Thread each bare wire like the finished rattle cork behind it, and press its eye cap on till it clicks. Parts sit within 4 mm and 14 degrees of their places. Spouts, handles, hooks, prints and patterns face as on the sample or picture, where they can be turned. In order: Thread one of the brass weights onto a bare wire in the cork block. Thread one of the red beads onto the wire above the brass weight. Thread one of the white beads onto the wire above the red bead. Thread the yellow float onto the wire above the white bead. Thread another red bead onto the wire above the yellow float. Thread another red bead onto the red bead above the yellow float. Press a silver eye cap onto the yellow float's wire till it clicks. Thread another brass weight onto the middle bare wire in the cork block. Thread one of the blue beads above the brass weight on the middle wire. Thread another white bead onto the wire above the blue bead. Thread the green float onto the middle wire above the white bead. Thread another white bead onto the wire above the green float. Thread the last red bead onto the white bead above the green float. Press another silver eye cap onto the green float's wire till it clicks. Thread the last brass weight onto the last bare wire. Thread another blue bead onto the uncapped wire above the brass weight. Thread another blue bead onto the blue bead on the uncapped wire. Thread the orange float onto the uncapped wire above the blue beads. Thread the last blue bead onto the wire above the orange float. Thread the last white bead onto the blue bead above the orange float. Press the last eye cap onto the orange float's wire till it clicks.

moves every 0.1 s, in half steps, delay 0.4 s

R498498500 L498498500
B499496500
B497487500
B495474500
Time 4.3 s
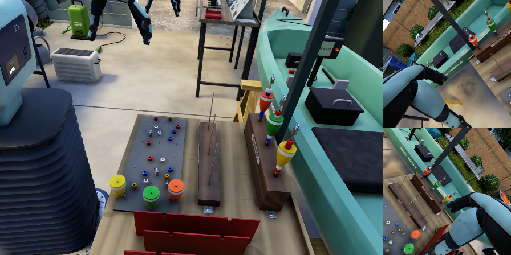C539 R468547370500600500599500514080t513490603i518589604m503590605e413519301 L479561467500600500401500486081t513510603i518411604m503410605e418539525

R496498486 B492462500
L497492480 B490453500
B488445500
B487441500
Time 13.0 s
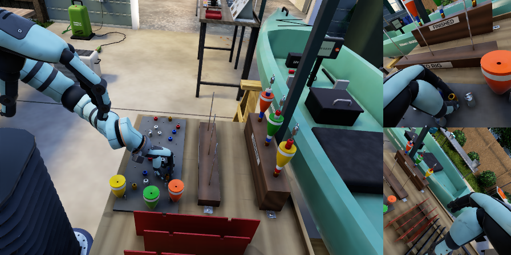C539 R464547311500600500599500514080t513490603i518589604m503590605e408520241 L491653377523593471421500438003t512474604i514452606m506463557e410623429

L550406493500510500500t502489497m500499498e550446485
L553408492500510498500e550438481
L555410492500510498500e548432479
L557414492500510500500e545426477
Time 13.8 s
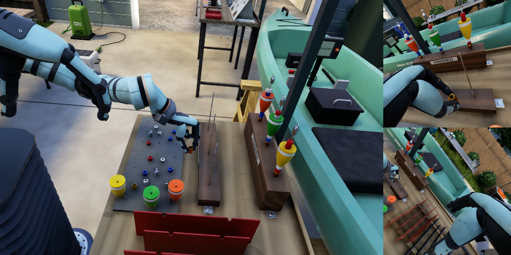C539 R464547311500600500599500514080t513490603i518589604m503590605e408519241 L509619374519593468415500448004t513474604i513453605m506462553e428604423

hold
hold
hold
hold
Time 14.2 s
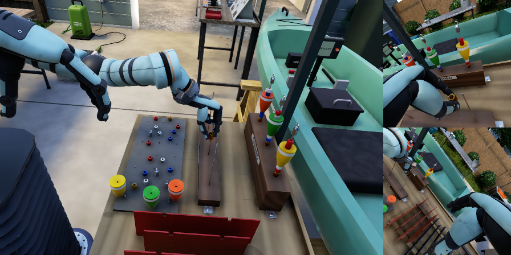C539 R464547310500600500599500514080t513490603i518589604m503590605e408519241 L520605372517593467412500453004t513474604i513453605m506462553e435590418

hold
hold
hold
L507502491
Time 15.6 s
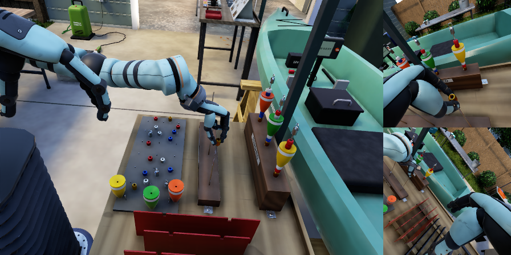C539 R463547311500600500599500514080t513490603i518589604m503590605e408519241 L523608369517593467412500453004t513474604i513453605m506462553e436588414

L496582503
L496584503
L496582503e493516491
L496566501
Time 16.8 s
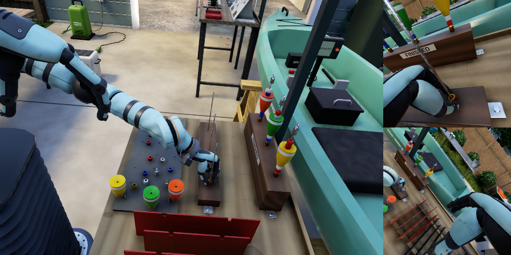C539 R464547311500600500599500514080t513490603i518589604m503590605e408519241 L523649369517593467412500453004t513474604i514453605m506462553e430601410

hold
Lt501491498i500508498
L496498503t500497499i500503499
Lt500501500i500499500
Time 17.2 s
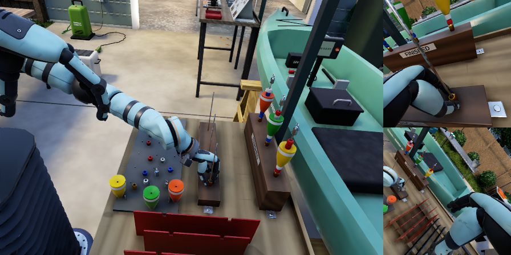C539 R463547311500600500599500514080t513490603i518589604m503590605e408519241 L523649369517593467412500453004t513474604i514453605m506462553e430600410

Lt500502500
L496496503t500502500i500498500
L495494505t500502500i500498500
L493492507t500505500i500493500m500500501
L490488512t500510500i499487500m500500502
L484486516t500510500i499487500m500501506
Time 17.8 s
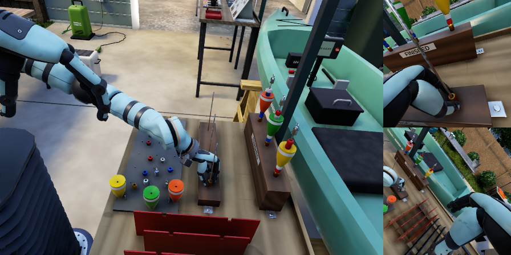C539 R464547310500600500599500514080t513490603i518589604m503590605e408519241 L523650369517593467412500453006t513475604i514451606m506462553e430601410

L467484525498500498500t500505500m500500505
L448482534496500499500m500500505
L427484543494500499500m500500504
L410488549493500497500m500501504e439552585
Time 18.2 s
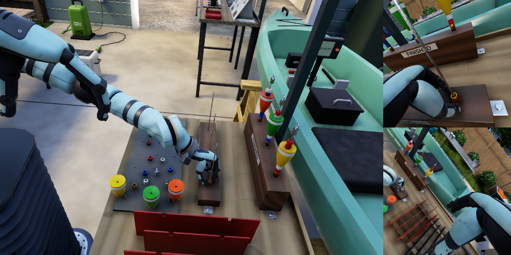C539 R464547311500600500599500514080t513490603i518589604m503590605e408519241 L522649370517593467412500453015t513481604i514445606m506462553e430602413

L402494552493500497500
L403498554493500497500
L405500554493500497500
L407504554493502497500
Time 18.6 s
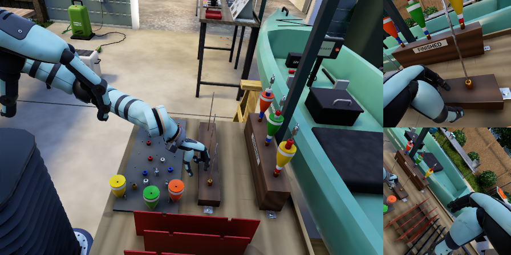C539 R464547311500600500599500514080t513490603i518589604m503590605e408519241 L512646377519592465412500453024t513486604i513436606m506463560e422611426

L411508553494502499500e419514568
L418510550494500499500e424506561
L439514539494500499500
L459516524496500499500
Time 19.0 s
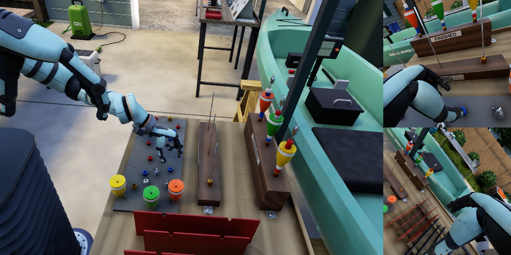C539 R463547311500600500599500514080t513490603i518589604m503590605e408519241 L491645389522589461412501453024t513486604i513436606m506464562e405621444

L479510511
hold
hold
hold
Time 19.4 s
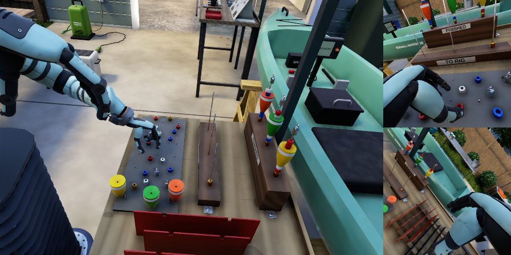C539 R463547311500600500599500514080t513490603i518589604m503590605e408519241 L474647399524587456412500453024t513486604i513436606m506464562e388624456

L507508491t500497500i500504500
L516520482t500495500i500506499
L516522484t500495500i500506500
L510518488t500495500i500506500
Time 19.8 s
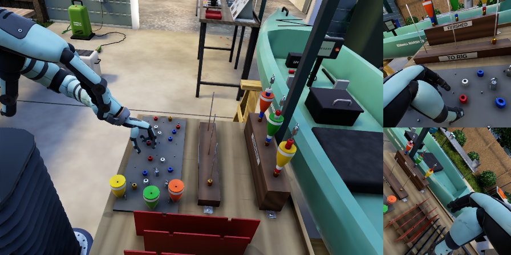C539 R464547311500600500599500514080t513490603i518589604m503590605e408519242 L472649400524586456412500453024t513486604i513436606m506464562e385624458

L505514493t500496500i500505500
L502508498t500496500i500506500
Lt500496500i500506500
Lt499495500i500506500
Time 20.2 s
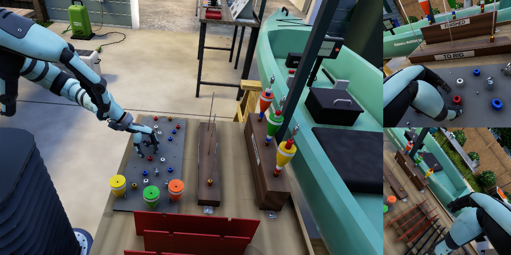C539 R463547311500600500599500514080t513490603i518589604m503590605e408519242 L475653398524587456412500453017t513482605i513441605m506464562e387626455

L498498500i500506500
Lt500495500i501506500
Lt500498499i500503499
Lt501494498i501507497m500500499
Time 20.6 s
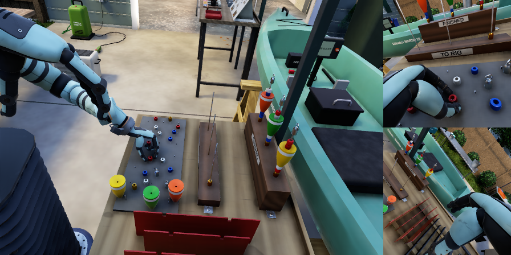C539 R463547311500600500599500514080t513490603i518589604m503590605e408519241 L476655397524587456412500453010t513478605i513447606m506464562e388626453

Lt501490497i502510496m500500497
Lt501488497i502511496
L498496500m500500497
L498488500m500500497
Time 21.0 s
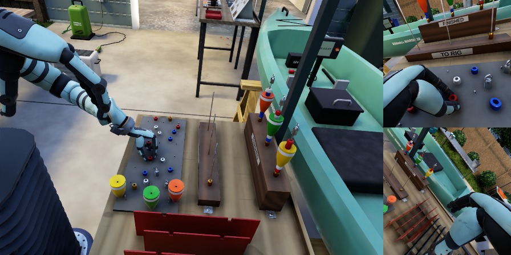C539 R463547311500600500599500514080t513490603i518589604m503590605e408519241 L476655397524587456412500453005t513475605i513451606m506464562e388626453

L502480500
L509464495m500500497
L519448489e536486495
L534434481e555480486
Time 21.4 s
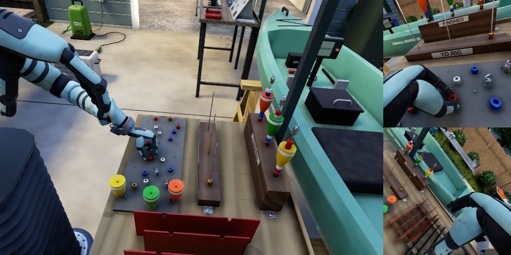C539 R464547311500600500599500514080t513490603i518589604m503590605e408519241 L476656397524587456412500453004t513474604i514452605m506464559e388626453

L549422473m500500498e569476474
L558418468e576470463
L564420465e579464458
L567424462m500499498e578458455
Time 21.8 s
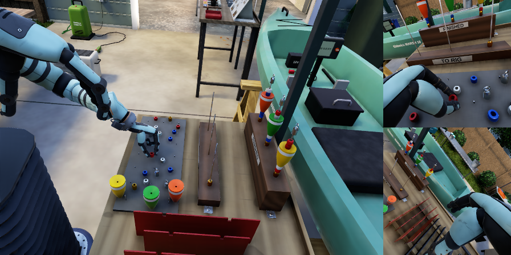C539 R463547311500600500599500514080t513490603i518589604m503590605e408519242 L478648395524587456412500453004t513474604i514452606m506463556e392625453

L567426462e574452451
L569426462e570446450
L571430462e565440448
L569434462
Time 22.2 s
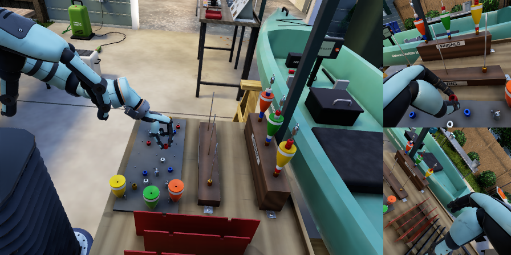C539 R464547311500600500599500514080t513490603i518589604m503590605e408519242 L491632389523587456412500453004t513474604i514452606m506463554e408618445

L567436462
L556450470
L541464478
L521478489
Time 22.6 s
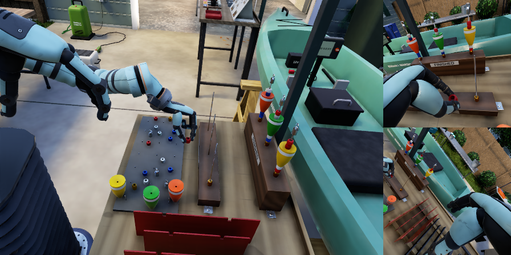C539 R464547311500600500599500514080t513490603i518589604m503590605e408519241 L507617380523587456412499453004t513474604i514452606m506462553e424606434

hold
hold
hold
L507500491
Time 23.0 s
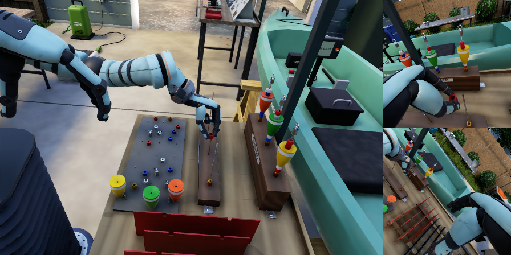C539 R464547310500600500599500514080t513490603i518589604m503590605e408519241 L519607373523587456412499453004t513474604i514452606m506462553e433594424

L514504482
L508504487
L502506498
L498508502
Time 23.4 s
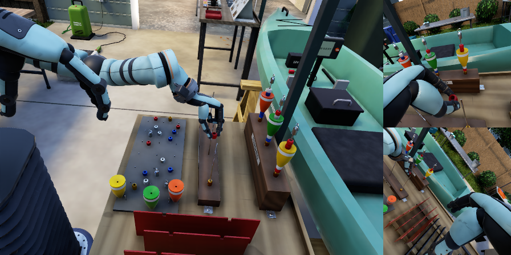C539 R463547311500600500599500514080t513490603i518589604m503590605e408519241 L521605372523587456412500453004t513474604i514452606m506462553e433593423

L496514503t502489496
L496528503
L496544503
L496564501
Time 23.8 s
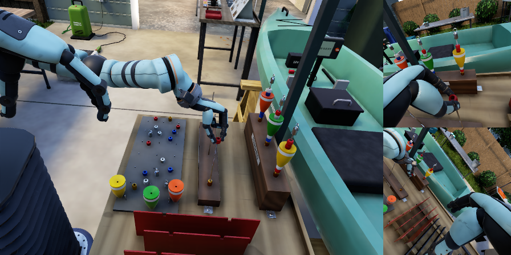C539 R464547310500600500599500514080t513490603i518589604m503590605e408519241 L523607369523587456412500453004t513474604i514452606m506462553e434592420

L498582500
L498590502
L496592503e489524493
L496580503
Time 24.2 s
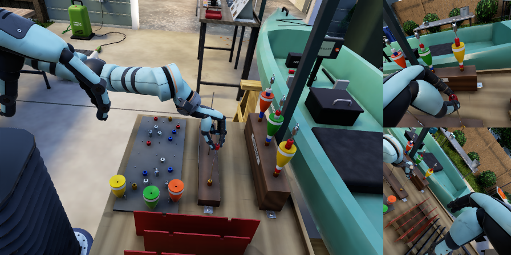C539 R463547311500600500599500514080t513490603i518589604m503590605e408519241 L523612369524587456412500453004t513474604i514452606m506462553e433595420

L496562503
L496542503
L496524503
hold
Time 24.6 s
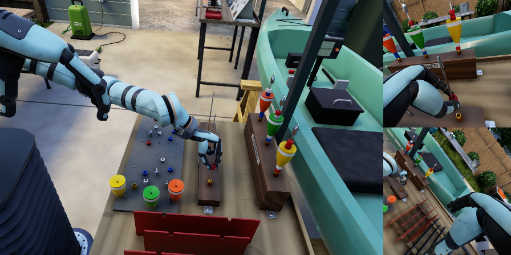C539 R463547311500600500599500514080t513490603i518589604m503590605e408519241 L523634369523587456412500453004t514474604i514452606m506462553e429602419

L498498500
hold
hold
hold
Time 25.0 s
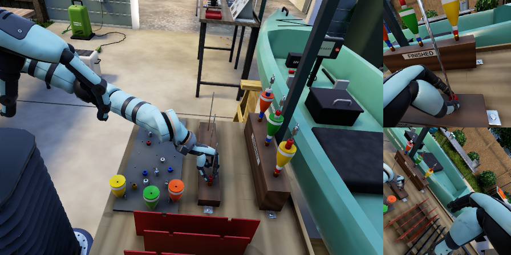C539 R464547311500600500599500514080t513490603i518589604m503590605e408519241 L523644369523587456412500453004t514474604i514452606m506462553e428605417

hold
hold
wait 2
L496494503t500495499i501506498
L497494505t500501500i500501500
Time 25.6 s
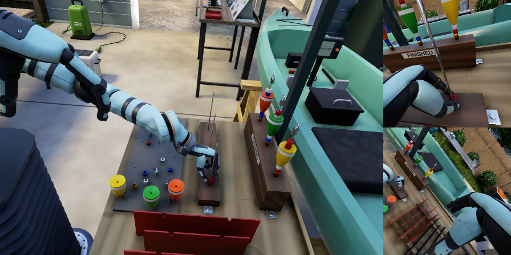C539 R464547311500600500599500514080t513490603i518589604m503590605e408519241 L523645369524587456412500453004t514474604i514452606m506462553e428605417

Li500499500
L496496503t500501500i500498500
L495496505t500501500i500498500
L493492507t500502500i499497500
L490488512t500508500i499489500m500501504
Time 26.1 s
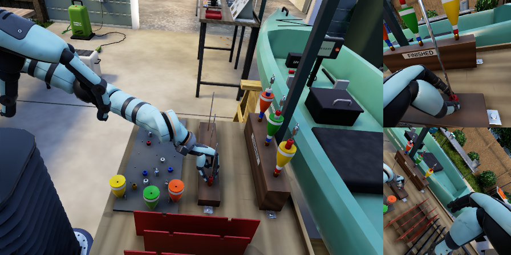C539 R464547311500600500599500514080t513490603i518589604m503590605e408519241 L523645369524587456412500453006t514476604i514451606m506462553e428605417

L482488519t500511500i500486499
L463484527t500508500m500501506
L445484538t499503500i500494500m500500505
L426490547m499500505e454538571
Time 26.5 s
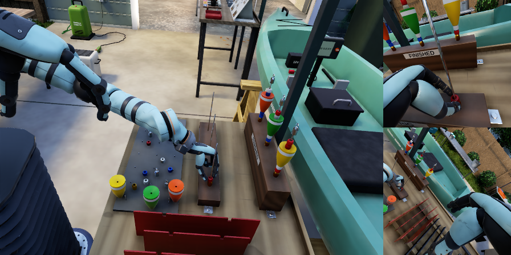C539 R464547310500600500599500514080t513490603i518589604m503590605e408519241 L522644370524587456412500453009t513477604i513448606m506462553e428605418

L411498555e443540579
L405506560
L408512564m500500501
L414516563
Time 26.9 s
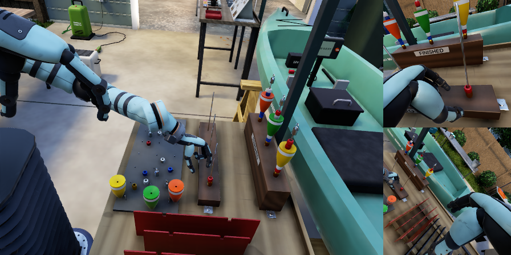C539 R464547311500600500599500514080t513490603i518589604m503590605e408519241 L513641377524587456412500453024t513486604i513435605m506464560e423611427

L423520557
L441524543
L462522528
L480512515
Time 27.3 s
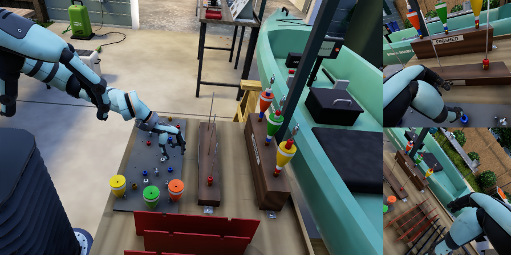C539 R463547311500600500599500514080t513490603i518589604m503590605e408520241 L496643389524586456412501453024t513485604i513435606m505464562e407619444

Le499494508
hold
hold
L498498500
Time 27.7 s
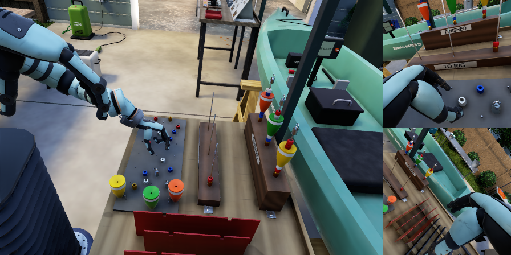C539 R463547311500600500599500514080t513490603i518589604m503590605e408520241 L483648399524586456412500453024t513485604i513435606m505464562e394623453

hold
hold
L500498500
hold
L498498500
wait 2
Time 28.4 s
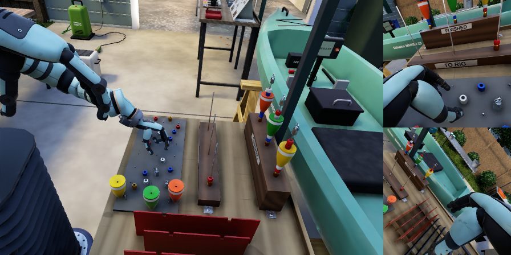C539 R463547311500600500599500514080t513490603i518589604m503590605e408519241 L482649399524587456412500453024t513485604i513435606m505464562e394622455

L507510491t500495500i500506500
L516520482
L516522482i500506500
L510518488t500496500i500506500
L503512493t500496500i500506500
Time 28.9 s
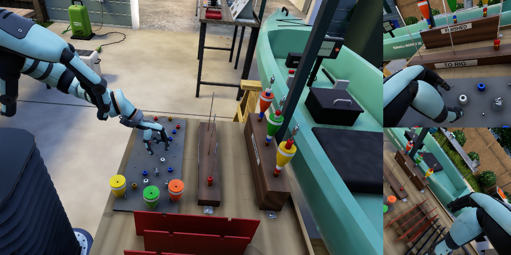C539 R463547311500600500599500514080t513490603i518589604m503590605e408519241 L482649399524587456412500453024t513485604i513435606m505464562e394622455

L500506498i500506500
L498502500t500496500i500507500
Lt500496500i500507500
Lt500496500i501507500
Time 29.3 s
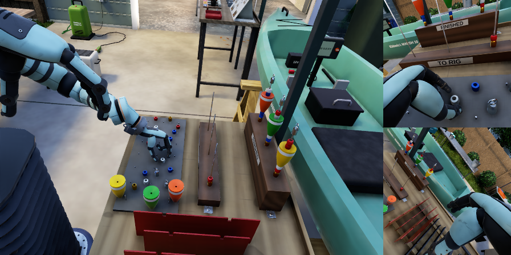C539 R464547311500600500599500514080t513490603i518589604m503590605e408519242 L486654395523587456412500453015t513481604i513442606m505464562e396624450

Lt500496500i501507499
Lt500498499i501505498
Lt500493498i501508497m500500498
Lt501488497i502510496m500500497
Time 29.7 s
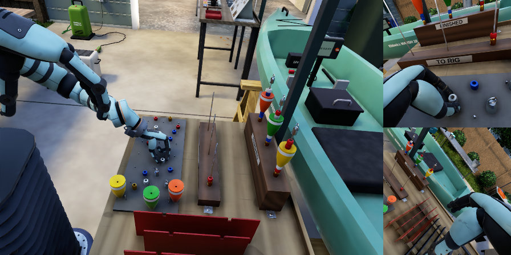C539 R463547311500600500599500514080t513490603i518589604m503590605e408519241 L486656395524587456412500453007t513476604i513450606m505464562e396624450

Lt501488496
Lt502487496i502511496m500500497
L500490500t501488497m500500497
L500480500t501489497
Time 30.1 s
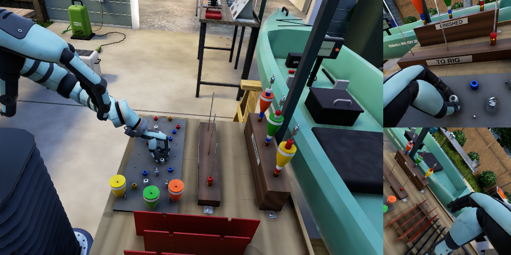C539 R464547311500600500599500514080t513490603i518589604m503590605e408519241 L486656395524587456412500453005t513476605i514453606m505464562e396624450

L503468495m500500497
L511454492
L522438485
L533424477t502489497m500500498e554472482
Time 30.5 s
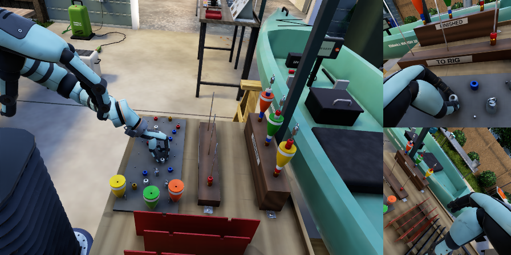C539 R463547311500600500599500514080t513490603i518589604m503590605e408519241 L486655395524587456412500453004t513475604i514453606m505463558e396624450

L542418472e563464475
L548418467e566462466
L551420464m500499499e565458460
L553424464
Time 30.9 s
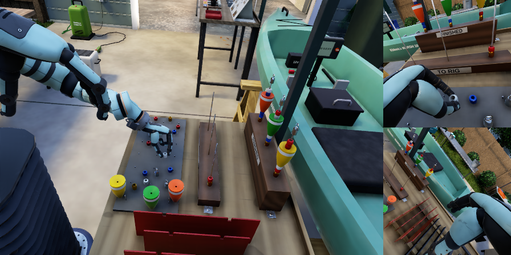C539 R463547311500600500599500514080t513490603i518589604m503590605e408519241 L489646393524586456412500453004t513475604i514453606m505463555e401622448

L555426464
L555426462
L555430462
L553436464
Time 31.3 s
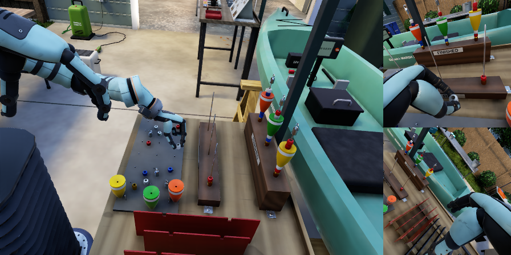C539 R464547311500600500599500514080t513490603i518589604m503590605e408520241 L500628386523587456412500453004t513475604i514453606m505463554e415613442

L544448471
L531464479
L515480490
L502490498
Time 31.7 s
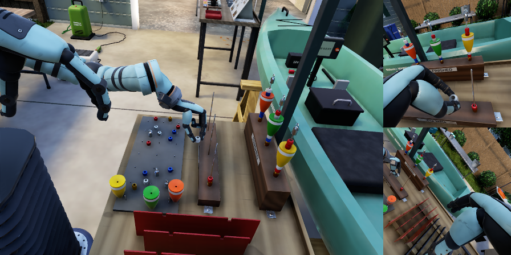C539 R464547311500600500599500514080t513490603i518589604m503590605e408519241 L513613377523587456412499453005t513475604i514453606m505462553e428602430

L498496502
hold
L498498500
L507498491
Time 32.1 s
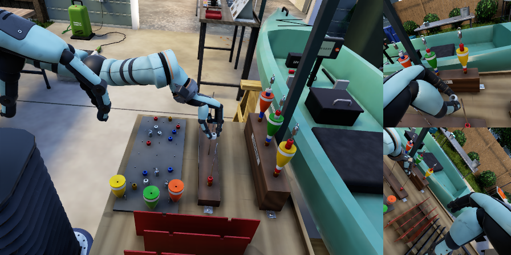C539 R464547310500600500599500514080t513490603i518589604m503590605e408519241 L521605372523587456412500453005t513475604i514453606m505462553e433593423

L514502484
L508504489
L500504498
L496508501
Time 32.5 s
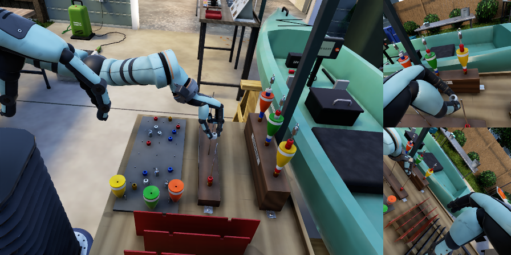C539 R463547311500600500599500514080t513490603i518589604m503590605e408519241 L521605372523587456412500453005t513475604i514453606m505462553e433593423

L496514503
L496526503
L496540503
L498558500
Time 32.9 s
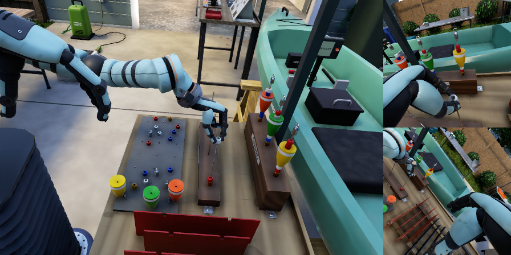C539 R464547310500600500599500514080t513490603i518589604m503590605e408519241 L523607369523587456412500453005t513475604i514453606m505462553e434592420

L498574500e490522499
L496582503
L496584503
L496572501t503488497m500500499
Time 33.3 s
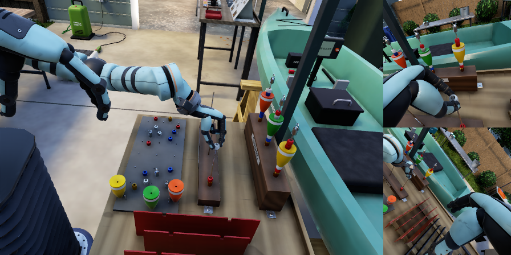C539 R463547311500600500599500514080t513490603i518589604m503590605e408519241 L523612369524587456412500453005t513475604i514453606m505462553e433595420

L496556503
L496536503
L496520503
L498508502
